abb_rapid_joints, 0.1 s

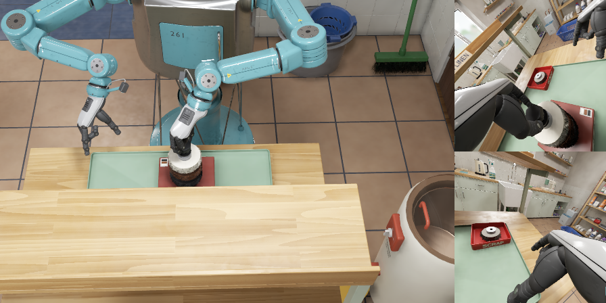R joints 85 59 -86 132 -145 87 -53, 505 -229 139, 29 31 -91, 72 -69 0, 66, tips 15 -8 124, 15 101 125, 6 43 74. L joints 114 25 -102 102 72 -58 56, 539 18 198, 0 1 -100, -87 50 1, 19, tips 15 -24 124, 14 -71 125, 6 -45 63. Torso joints 264. Base. Camera 1506 192 1572, -57 -3 -82, -7 100 1
T_ROB_R: MoveAbsJ [85.0,58.9,-85.7,131.9,-144.5,87.3,-53.5], vmax, fine, tool0;
T_ROB_R: g_MoveTo 65.9;
T_ROB_R: Set_thumb [14.8,-8.5,123.9];
T_ROB_R: Set_index [14.8,101.3,124.9];
T_ROB_R: Set_middle [6.4,43.5,74.2];
T_ROB_L: MoveAbsJ [113.6,24.5,-101.8,101.6,71.6,-58.3,55.7], vmax, fine, tool0;
T_ROB_L: g_MoveTo 19.2;
T_ROB_L: Set_thumb [15.5,-24.0,123.9];
T_ROB_L: Set_index [14.4,-71.1,125.2];
T_ROB_L: Set_middle [6.4,-45.2,62.6];
Set_torso [264.0];
Set_base [0.0,0.0,0.0];

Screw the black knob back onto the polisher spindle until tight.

T_ROB_R: MoveAbsJ [85.1,58.9,-85.8,131.9,-144.5,87.4,-53.5], vmax, fine, tool0;
T_ROB_R: Set_thumb [14.9,-8.6,124.6];
T_ROB_R: Set_index [14.8,101.7,125.6];
T_ROB_R: Set_middle [6.4,44.0,73.9];
T_ROB_L: MoveAbsJ [109.5,27.7,-97.8,96.1,87.1,-50.6,19.2], vmax, fine, tool0;
T_ROB_L: g_MoveTo 4.1;
T_ROB_L: Set_thumb [16.3,-44.8,117.9];
T_ROB_L: Set_index [17.6,-49.9,119.0];
T_ROB_L: Set_middle [6.5,-45.2,62.5];
Set_base [-0.2,0.0,0.0];
